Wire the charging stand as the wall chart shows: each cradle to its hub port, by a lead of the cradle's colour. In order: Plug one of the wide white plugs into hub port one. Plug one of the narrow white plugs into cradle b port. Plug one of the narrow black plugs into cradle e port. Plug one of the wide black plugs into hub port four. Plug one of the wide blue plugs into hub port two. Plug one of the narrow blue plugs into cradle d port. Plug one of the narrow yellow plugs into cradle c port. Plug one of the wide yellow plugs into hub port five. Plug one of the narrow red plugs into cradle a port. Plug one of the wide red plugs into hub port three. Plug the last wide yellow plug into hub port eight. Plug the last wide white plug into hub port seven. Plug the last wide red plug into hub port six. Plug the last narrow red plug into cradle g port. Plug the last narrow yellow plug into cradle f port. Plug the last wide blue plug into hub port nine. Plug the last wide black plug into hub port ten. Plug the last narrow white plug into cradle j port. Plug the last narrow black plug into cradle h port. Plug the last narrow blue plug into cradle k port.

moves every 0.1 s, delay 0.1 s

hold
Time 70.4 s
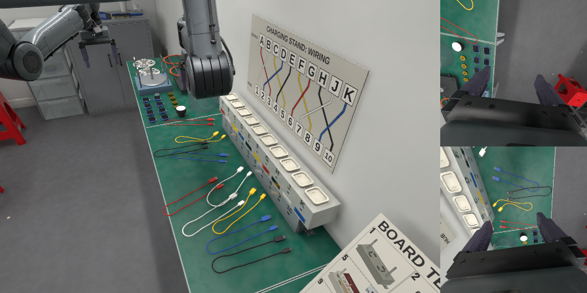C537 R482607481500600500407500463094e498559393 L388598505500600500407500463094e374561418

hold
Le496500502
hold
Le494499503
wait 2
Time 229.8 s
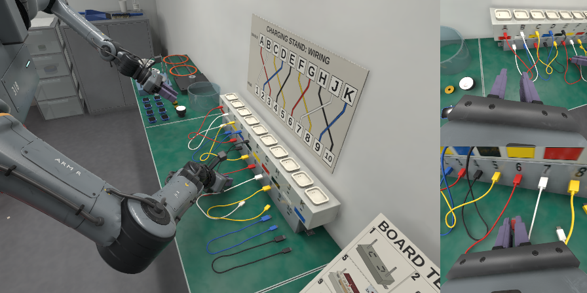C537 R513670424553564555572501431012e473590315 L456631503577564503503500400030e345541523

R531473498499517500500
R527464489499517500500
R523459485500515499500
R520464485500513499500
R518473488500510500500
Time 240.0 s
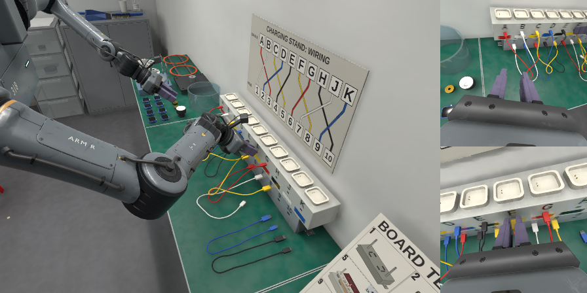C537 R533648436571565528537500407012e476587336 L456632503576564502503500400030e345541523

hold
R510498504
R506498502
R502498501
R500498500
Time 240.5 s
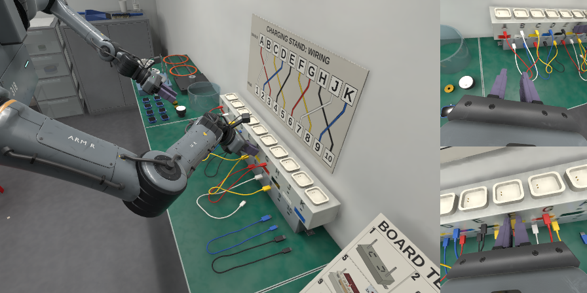C537 R534648437570565528537500407012e476586337 L456632503576564502503500400030e345541522

R498498500
R498498500
hold
hold
R498499500500500500518
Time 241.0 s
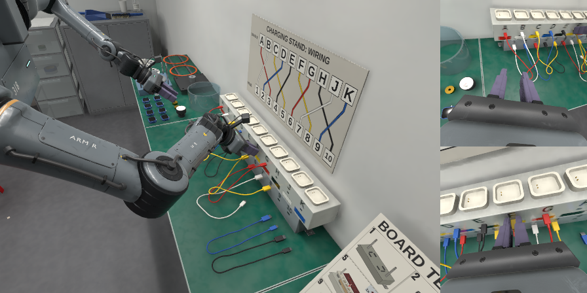C537 R534647437571565528537500407012e476587336 L456631503577564502503500400030e345541523

hold
hold
hold
hold
hold
hold
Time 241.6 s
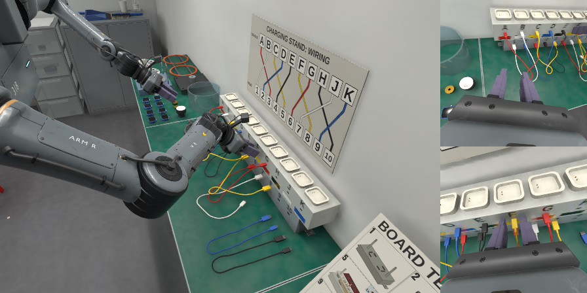C537 R533647437571565528537500407030e476586336 L456631503577564502503500400030e345541523

hold
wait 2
R489491496
R478483490
R477484480
R481487470500499500500
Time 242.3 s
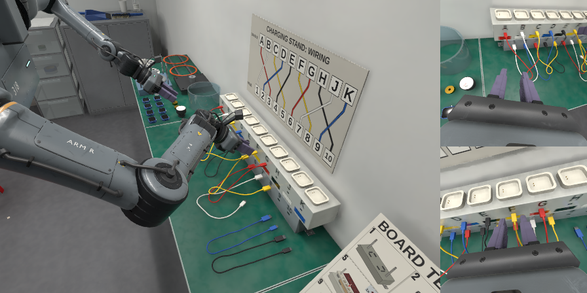C537 R527642433571565528537500407030e476587332 L456631503577564502503500400030e345541523

R490492461
R498498454500499500500
R501502451500498500500
R502502451e494490453
R501501452500499500500
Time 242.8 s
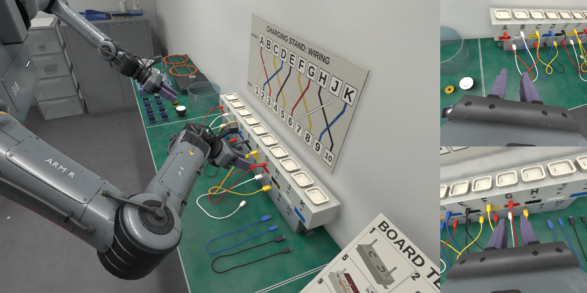C537 R524640410570564530539500408030e477584308 L456631503577564502503500400030e345541523

R501502453500498500500
R501509455
R501518459500499500500
R500530469500499500500
R500539478500499500500
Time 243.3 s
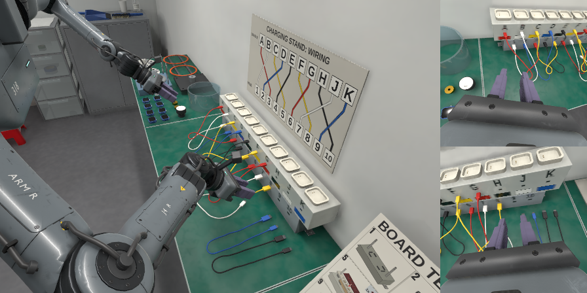C537 R525646385569565532542500409030e472576286 L456632503577564502503500400030e345541523

R500536485
R500527489
R500514494
hold
hold
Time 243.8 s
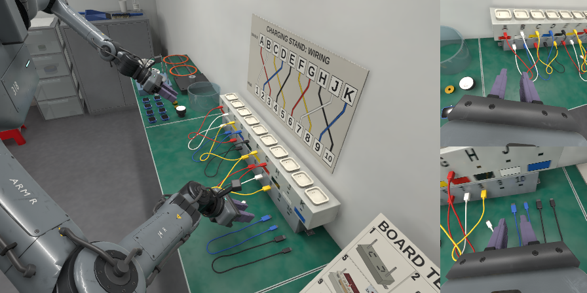C537 R525660379569565533542501409030e469579285 L456631503577564502503500400030e345541523

hold
R512506505500499500495
R524513510
R530515514500499500500
R529516514500498500500
R523517510
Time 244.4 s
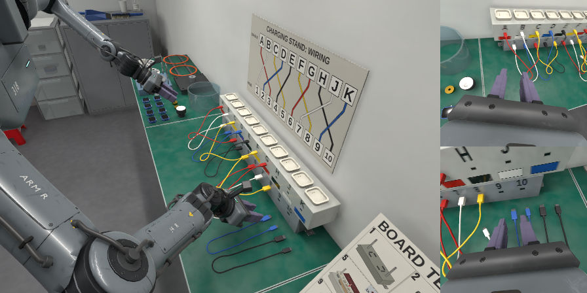C537 R534665383569564534544500410030e471582291 L456631503577564503503500400030e345541523

R515516507
R507514503
R502511501
R500507499499500499500
hold
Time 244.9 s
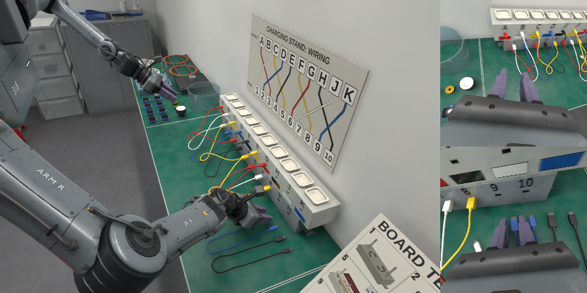C537 R541673386568565534545501411025e472586300 L456631503577564503503500400030e345541523

R499500500500500500500
hold
R500500500500500500475
hold
hold
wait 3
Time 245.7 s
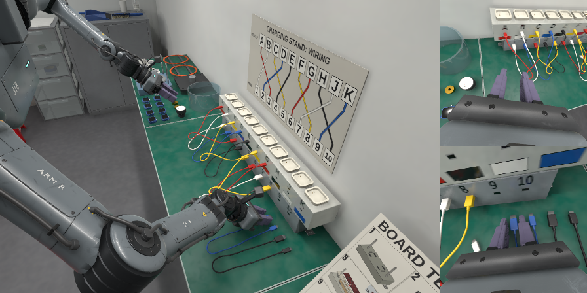C537 R541674386569564534545500411018e472586300 L456631503577564502503500400030e345541523

hold
hold
R501487503500501500500
R501476507500502500500
R504476516500504500500
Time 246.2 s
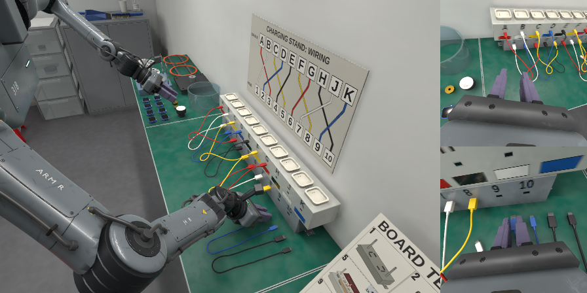C537 R541670387569564534544500410015e472586300 L456632503577564502503500400030e345541523

R507484522500506500500
R509494520500505500500
R510501512500503500500
R507502504
hold
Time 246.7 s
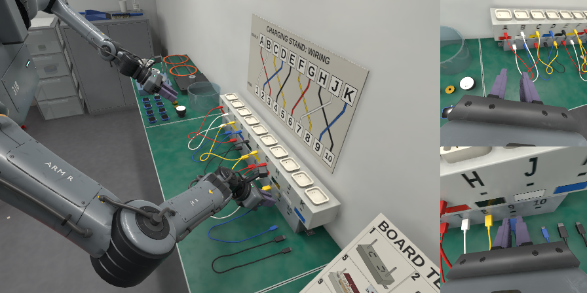C537 R545665396571564528537500407015e474586307 L456631503577564503503500400030e345541523

hold
hold
R502500500
R504500501
R505499502
R505499502
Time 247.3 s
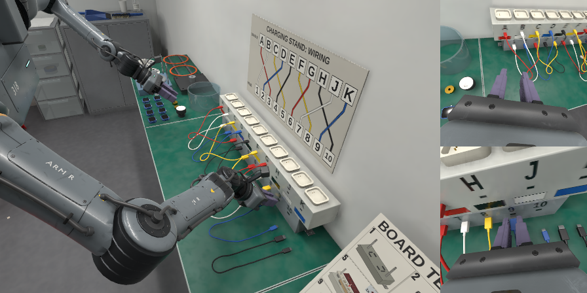C537 R546665396571564528537500407015e475586308 L456631503577564502503500400030e345541523

R507500503
R511499504
R513499505
R515499505501500500500
R512499504
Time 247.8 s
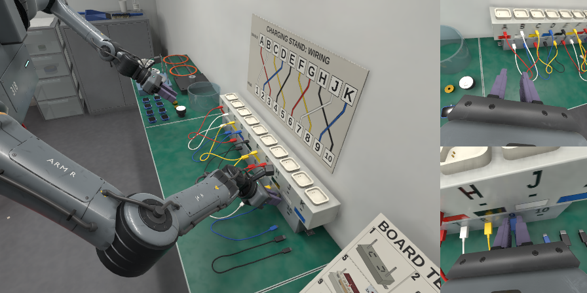C537 R549665397570565528537500407015e475586311 L456632503576564502503500400030e345541523

hold
R507498502
R503498500
R500498500
R499498499
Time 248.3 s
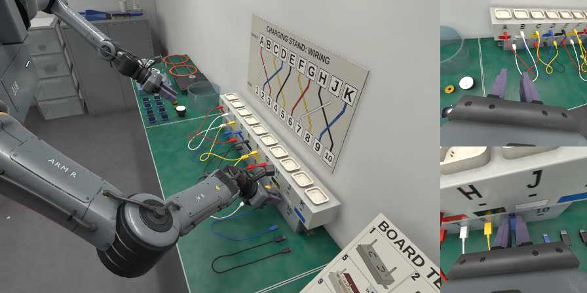C537 R549665397570565528537500407015e475586310 L456632503577564502503500400030e345541523

R498498500
hold
hold
R498498499500500499515
hold
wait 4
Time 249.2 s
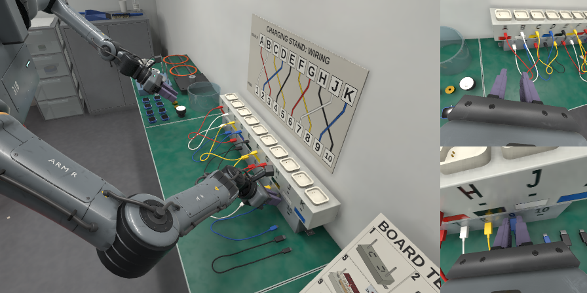C537 R549665397571565528537500407015e475586310 L456631503577564503503500400030e345541523

hold
hold
hold
R500501501
hold
